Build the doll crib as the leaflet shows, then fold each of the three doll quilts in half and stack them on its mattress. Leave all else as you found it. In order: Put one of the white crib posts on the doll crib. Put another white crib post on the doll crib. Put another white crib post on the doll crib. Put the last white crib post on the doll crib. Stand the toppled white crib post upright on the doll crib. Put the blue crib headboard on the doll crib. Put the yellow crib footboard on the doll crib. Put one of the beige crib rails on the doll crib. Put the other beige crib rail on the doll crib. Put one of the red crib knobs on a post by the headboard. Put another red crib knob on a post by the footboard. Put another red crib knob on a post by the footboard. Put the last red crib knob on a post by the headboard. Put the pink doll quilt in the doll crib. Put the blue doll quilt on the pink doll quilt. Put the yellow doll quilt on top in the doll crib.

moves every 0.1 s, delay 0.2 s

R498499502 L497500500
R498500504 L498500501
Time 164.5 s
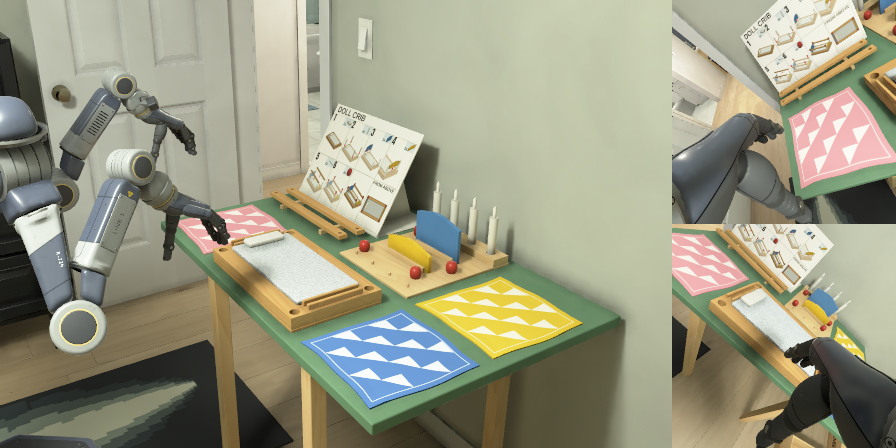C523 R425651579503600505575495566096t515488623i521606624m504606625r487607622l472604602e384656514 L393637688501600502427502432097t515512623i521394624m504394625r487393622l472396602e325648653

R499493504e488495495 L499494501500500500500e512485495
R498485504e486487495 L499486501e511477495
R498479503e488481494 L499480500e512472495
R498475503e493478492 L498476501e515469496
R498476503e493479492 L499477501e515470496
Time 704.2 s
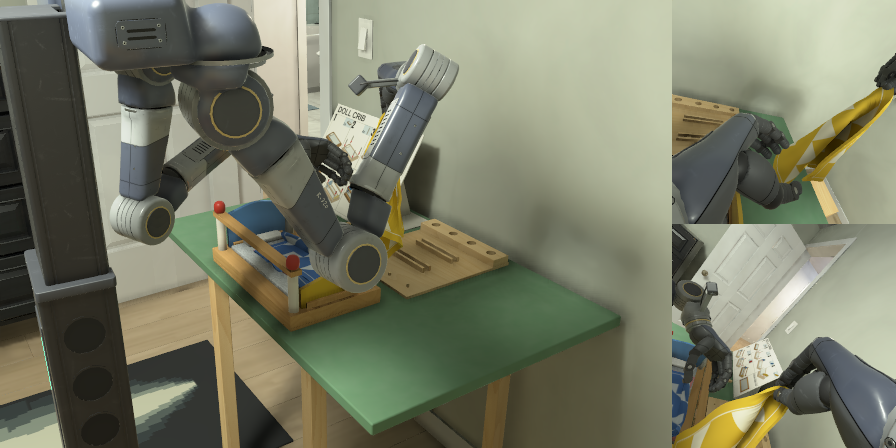C523 R523578566496583556481444581000t513540625i517551625m505549626r487547622l473549609e503613487 L498615587549541423416500446046t515484625i521423626m504423626r488423622l472420610e408625555

hold
hold
L500500498499499500500t500493500i500505500m500506500r500505500l500504500
L500502495498498500500
L501503492498497500500t500494500i500505500m500506500r500505500l500504500
L502503491497496500500m500501499r500504500l501505500
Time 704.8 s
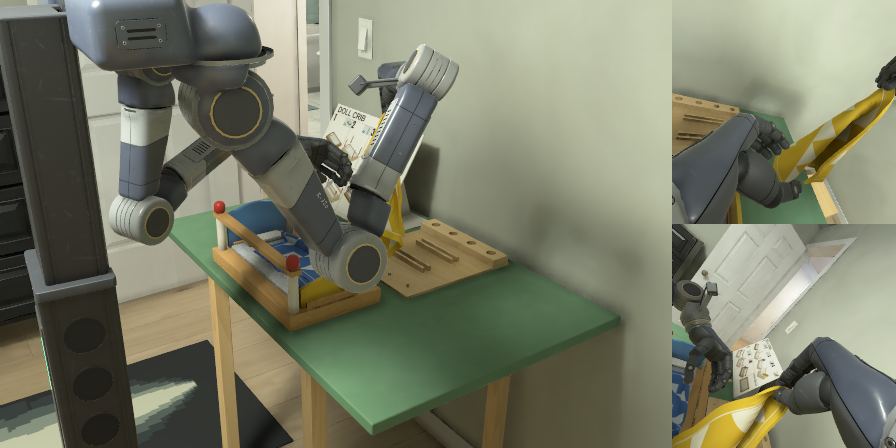C523 R523578566496583556481444581000t513540625i517551625m505549626r487547622l473549609e503613487 L498616586550540423416499446040t515480625i521426626m504426626r488425622l472422610e408625554

L502505489496495500500t501490498i500505499m500503499e490496485
L503506487496494499500t501497499i500502499
L503506486496493499500t501492498i500505499m500504499
L503507486495494500500t500504501i500499501m500500501
L503507486495494500500m500499501
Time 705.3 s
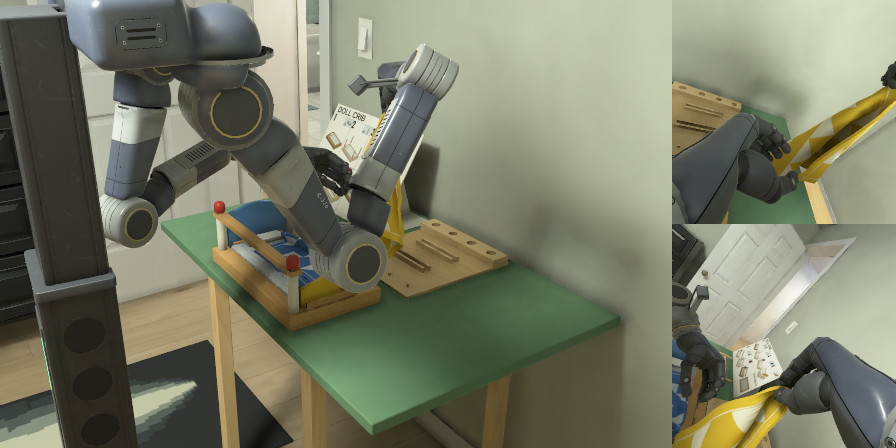C523 R523578566496583556481444581000t513540625i517551625m505549626r487547622l473549609e503613487 L500618581557535425422496438026t516472623i521432625m504431625r488430622l473428610e402623547

L503506487495494500500
L504506487495494500500
L505506487496494500500
L506505487497495499500
L506505488
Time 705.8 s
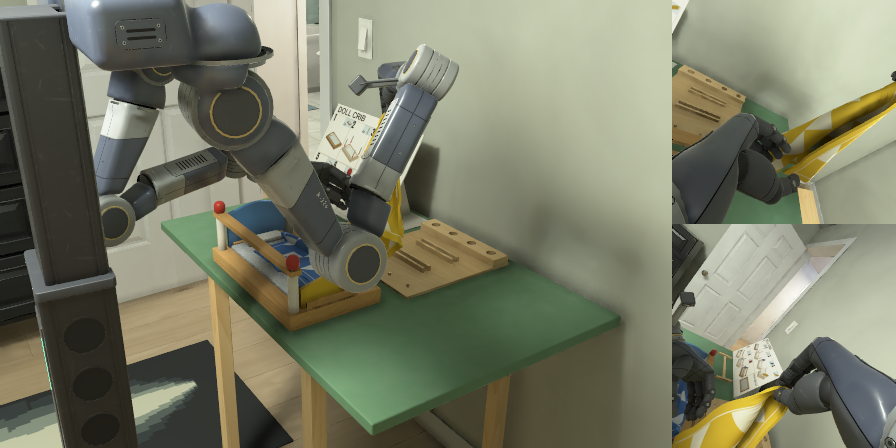C523 R523578566496583556481444581000t513540625i517551625m505549626r487547622l473549609e503613487 L503622574565528430429489430030t515475624i521431626m504431626r488430622l473428610e394619540

L507505489
L507503490
L506502492
L504502494
L503501496
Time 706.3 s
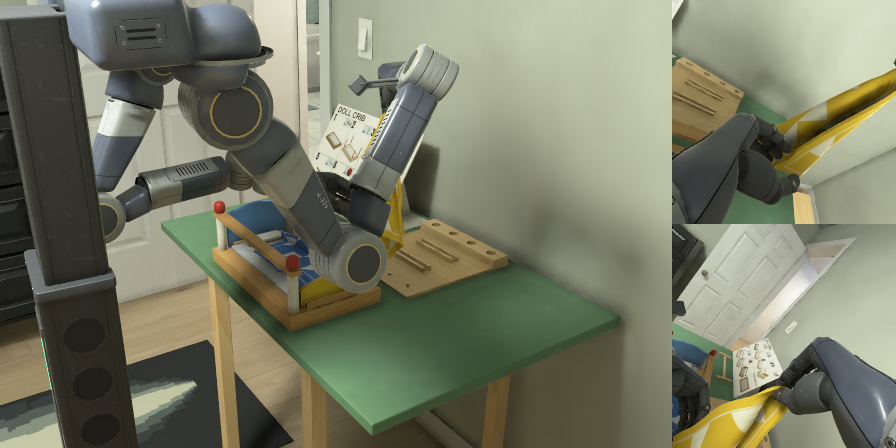C523 R523578566496583556481444581000t513540625i517551625m505549626r487547622l473549609e503613487 L507624568568526431431489428030t515475624i521431626m504431626r488430622l473428610e391618538

L501500497
hold
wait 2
Lt500495500i500506500m500505500r500506500l500504500
hold
Lt500495500i500507500m500506500r500506500l500504500
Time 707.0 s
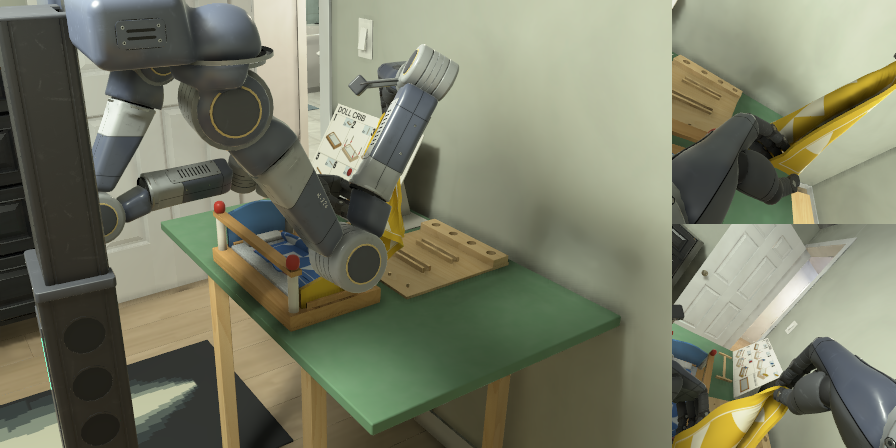C523 R523578566496583556481444581000t513540625i517551625m505549626r487547622l473549609e503613487 L509625566568526431431489428030t515475624i521431626m504431626r488430622l473428610e391618539

Lt500496500i500507500m500506500r500506500l500505500
Lt500496500i500507500m500506500r500506500l500505500
Lt499496500i500507500m500506500r500506500l500506500
Lt499496500i500507500m500506500r500506500l500506500
Lt500495500i500506500m500506500r500506500l500506500
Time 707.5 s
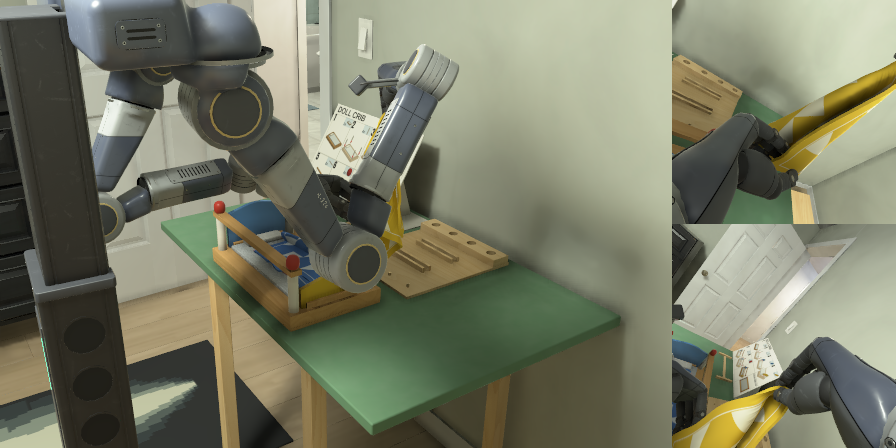C523 R523578566496583556481444581000t513540625i517551625m505549626r487547622l473549609e503613487 L509625566568526431431489428013t516468624i521441626m504440626r488440622l473435610e391618539

Lt500495500m500506500r500505499l500506500
Lt500495500i500503499l500506500
Lt500494499i500505498m500506499r500505500l500506500
Lt500495499i500504499m500504499l500506499
Lt501488496i499507497m501506497
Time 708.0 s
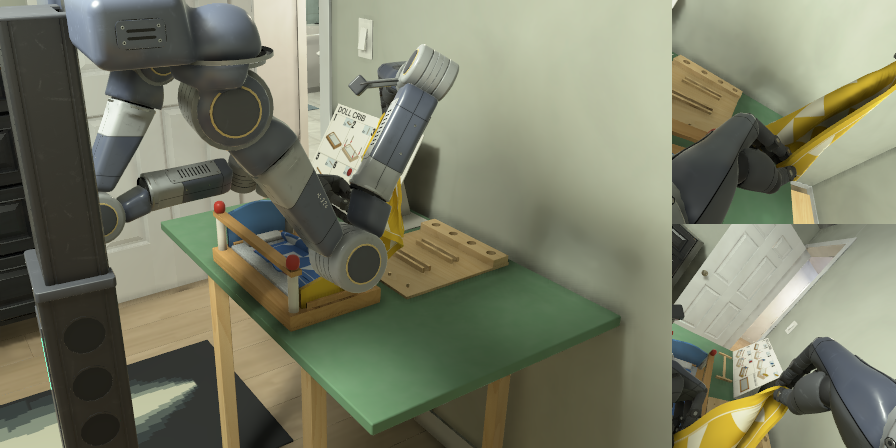C523 R523578566496583556481444581000t513540625i517551625m505549626r487547622l473549609e503613487 L509625566568526431431489428001t515464625i521448626m504448627r488448621l472445610e391618539

Lt502478492i499512495m501508495
Lt503472489i498515494m501509495
Lr500501500
hold
Li494510495
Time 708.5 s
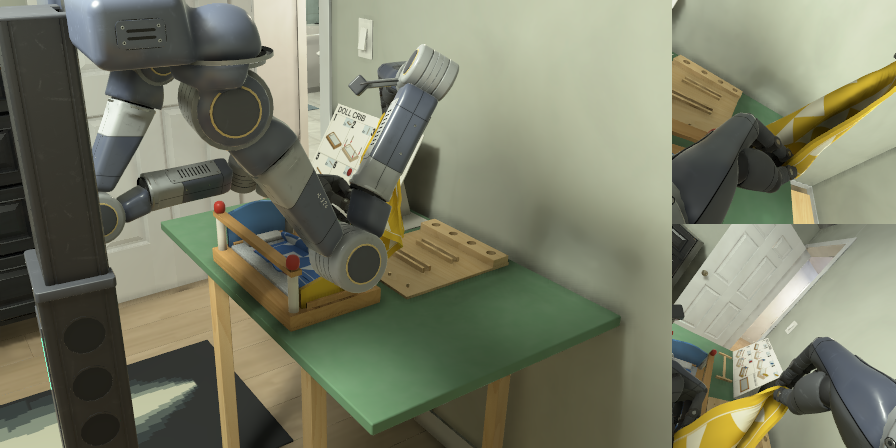C523 R523578566496583556481444581000t513540625i517551625m505549626r487547622l473549609e503613487 L509625566568526431431489428000t515462625i524452625m504452625r488453622l472451609e391618539

hold
Li493511495
hold
Li495514494m501506497
hold
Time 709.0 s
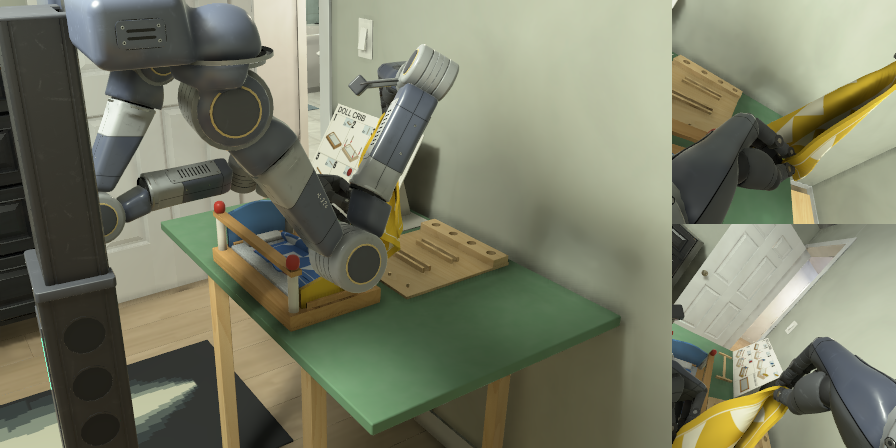C523 R523578566496583556481444581000t513540625i517551625m505549626r487547622l473549609e503613487 L509625566568526431431489428000t514459624i524451625m504452625r488453622l472451609e391618539

Lt505478490
Li500516493m500506497
hold
hold
hold
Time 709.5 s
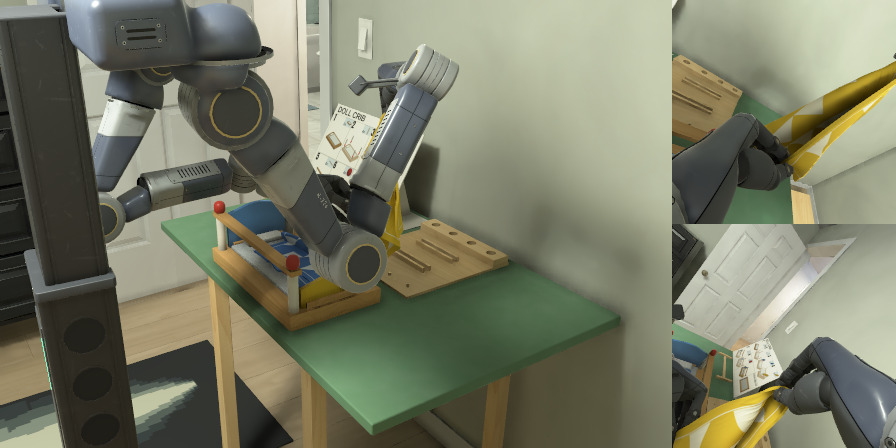C523 R523578566496583556481444581000t513540625i517551625m505549626r487547622l473549609e503613487 L509625566568526431431489428000t513458624i520450625m504452625r488453622l472451609e391618539

hold
hold
hold
hold
hold
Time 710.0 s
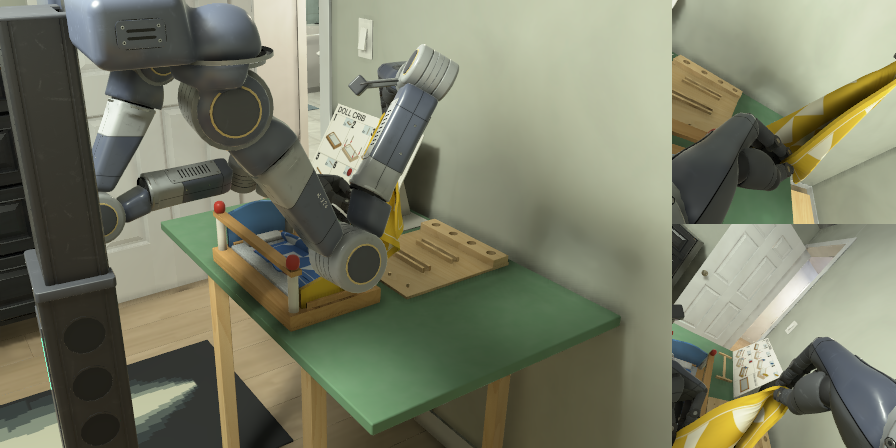C523 R523578566496583556481444581000t513540625i517551625m505549626r487547622l473549609e503613487 L509625566568526431431489428000t513458624i522450626m504452625r488453622l472451609e391618539

hold
hold
hold
hold
hold
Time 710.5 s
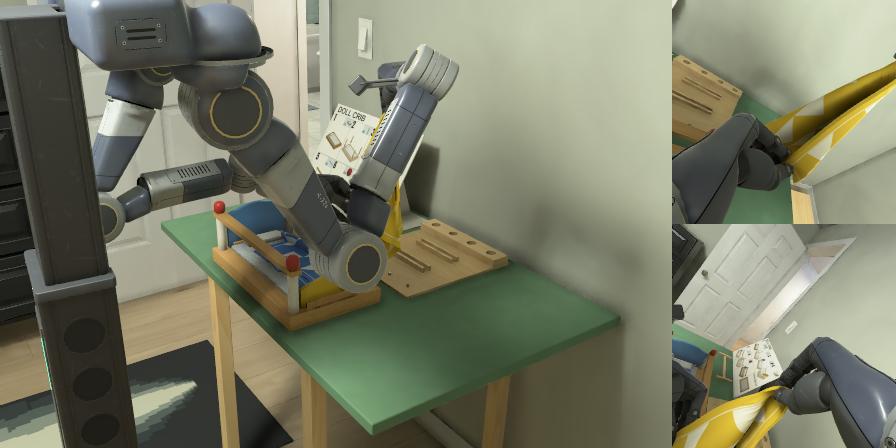C523 R523578566496583556481444581000t513540625i517551625m505549626r487547622l473549609e503613487 L509625566568526431431489428000t513458624i522450626m504452625r488453622l472451609e391618539

L498499502501500501500
R498498499500502500500 L497497504502500501500
R497498499500503500500 L495496505504500501500
R497498499499504501500 L493495507506500502500
R496498499499506501500 L491494510507501502500
R495498500499507500500 L490492511508501502500
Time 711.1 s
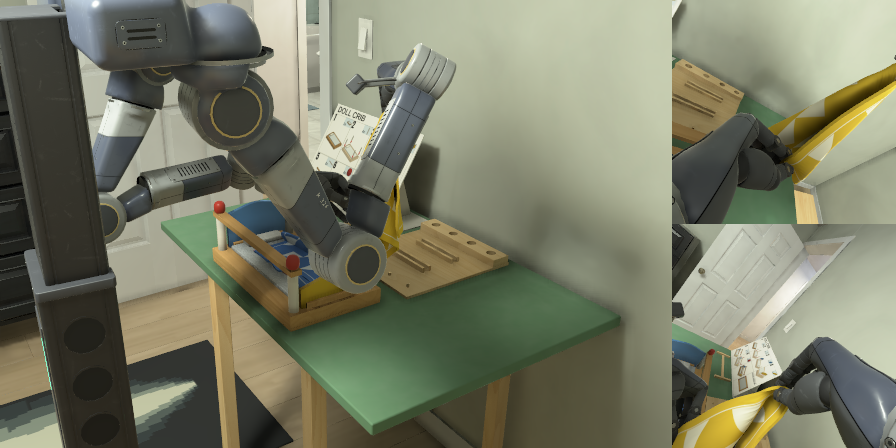C523 R523578566497583556483444581000t513540625i517551625m505549626r487547622l473549609e502613487 L508624568567529432432490428000t513458624i522450626m504452625r488453622l472451609e391618539

R494498500499507500500 L488491513509501503500
R494498501499507501500 L488491514510501503500
R494500501499508501500 L488492514510501503500
R493501502499508501500 L488492515509501503500
R492501502499507501500 L487491515509501502500
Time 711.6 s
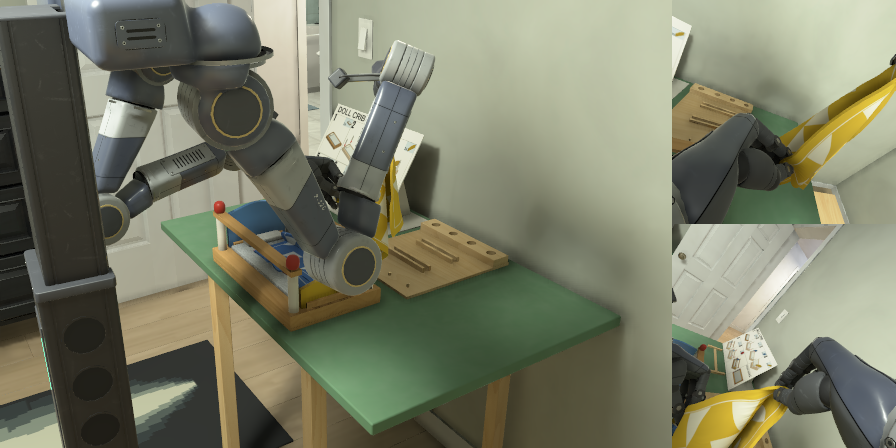C523 R521577566503584554494446584000t513540625i517551625m505549626r487547622l473549609e501614487 L502621575565543437431499428000t513458624i522450626m504452625r488453622l472451609e393618539

R492501503499507500500 L487492515510501502500
R492502503499508500500 L487492515510501503500
R491503504499508501500 L487492515510501503500
R491503504499508501500 L487493516510501503500
R490504504499507500500 L487493516509501503500
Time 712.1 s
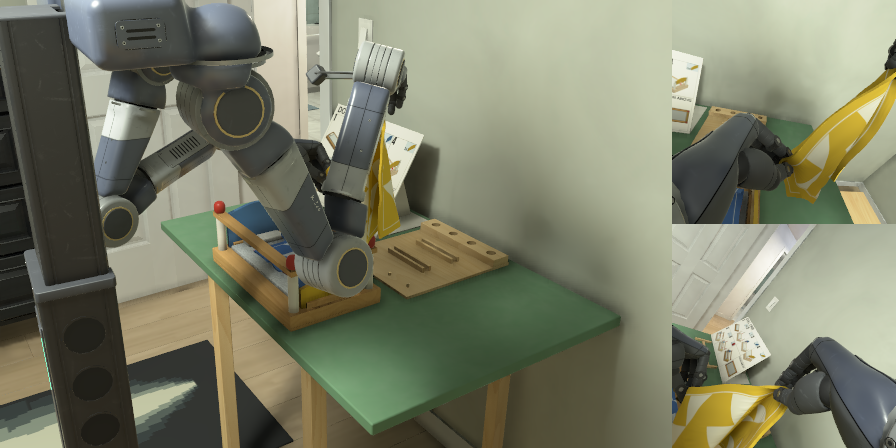C523 R517578567509585552507448585000t514540625i517551625m505549626r487547622l473549609e497616488 L496617584561557445429508430000t513458624i522450626m504452625r488453622l472451609e396620541

R490505505499507500500 L486493516509501503500
R488505507499508501500 L485493517510501503500
R487505509499508501500 L485493518510501503500
R486506510499508501500 L484494519510501502500
R486507510499508501500 L484494520509502502500
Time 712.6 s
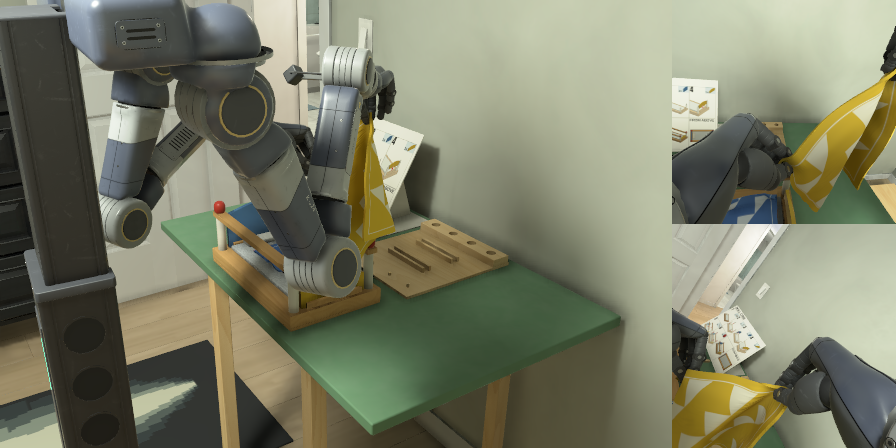C523 R512581571515586548521450584000t514540625i517551625m505548626r487547622l473549609e493618489 L488614594557570457428517433000t513457624i522450626m504452625r488453622l472451609e401622545

R486507511499507500500 L484494520509502503500
R485508512499507500500 L483494520510501503500
R484508512499508501500 L484494520510501503500
R485508511499508501500 L484494519510501503500
R485508511499507500500 L484495518510501503500
